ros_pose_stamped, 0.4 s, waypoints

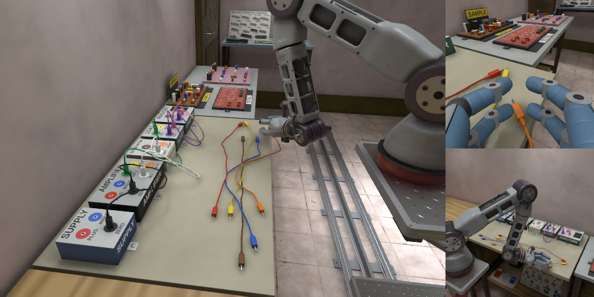R 597 -373 49, 46 -83 -31, -88 -48 1, 15, tips 18 -16 147, 18 15 147, -18 16 147, -18 -16 146. Base. Camera 658 655 514, 9 -86 -49, -99 -11 2
pose: {position: {x: 0.5973, y: -0.3727, z: 0.0491}, orientation: {x: 0.699, y: -0.410, z: 0.504, w: 0.300}}
gripper: {position: 0.0149}
thumb: {thumb_x: 0.0184, thumb_y: -0.0157, thumb_z: 0.1469}
index: {index_x: 0.0184, index_y: 0.0151, index_z: 0.1467}
middle: {middle_x: -0.0184, middle_y: 0.0157, middle_z: 0.1468}
ring: {ring_x: -0.0184, ring_y: -0.0158, ring_z: 0.1462}
base: {forward: 0.0000, left: 0.0000, turn_left: 0.000}

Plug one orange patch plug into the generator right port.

pose: {position: {x: 0.5922, y: -0.3708, z: 0.0256}, orientation: {x: 0.702, y: -0.402, z: 0.511, w: 0.292}}
gripper: {position: 0.0152}
thumb: {thumb_x: 0.0184, thumb_y: -0.0158, thumb_z: 0.1472}
index: {index_x: 0.0184, index_y: 0.0162, index_z: 0.1471}
middle: {middle_x: -0.0184, middle_y: 0.0152, middle_z: 0.1463}
ring: {ring_x: -0.0184, ring_y: -0.0161, ring_z: 0.1463}
base: {forward: 0.0000, left: 0.0001, turn_left: 0.000}
